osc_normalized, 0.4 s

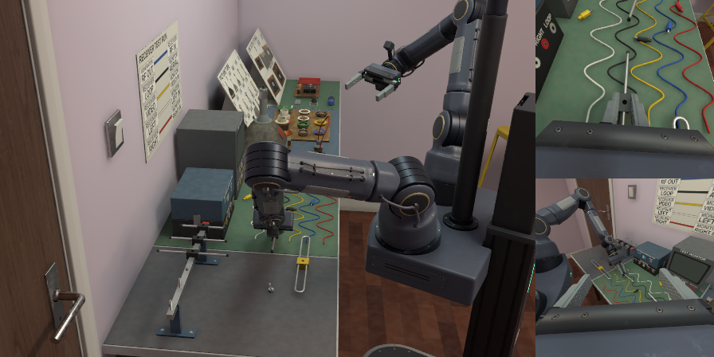R 384 -281 358, 24 93 -28, 97 -23 7, 110. L 469 100 27, 31 -64 -71, -90 -44 0, 17. Base. Camera -322 1420 958, 47 -76 -45, -85 -53 1

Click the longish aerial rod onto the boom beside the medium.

[0.000, 0.000, 0.000, 0.000, 0.000, 0.000, -1.00, -0.048, 0.185, 0.322, 0.020, 0.009, 0.259, 1.00, 0.000, 0.000, 0.000]
